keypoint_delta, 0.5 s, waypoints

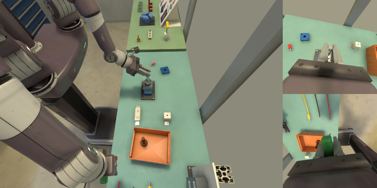R -142 508 25, 0 100 0, -100 0 -10, 24. L 2 573 497, 78 62 -2, -4 1 -100, 15. Base. Camera 1602, -5 85 53, 100 6 0

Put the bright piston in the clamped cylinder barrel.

R500500500477500498524500502 L500518500501499516500500486 B500500500
